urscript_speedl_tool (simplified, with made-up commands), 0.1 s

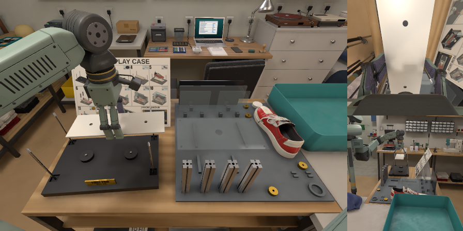R -163 334 348, 1 100 0, -6 0 100, 89. Base. Head -29 41. Camera 537, 0 66 75, 100 0 0

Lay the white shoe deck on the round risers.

speedl(in_tool([0.159, 0.022, 0.171, 0.03, -0.02, -0.03]), a=5)
rq_move(86)
set_base([0.000, 0.000, 0.00])
set_head([0.00, 0.00])
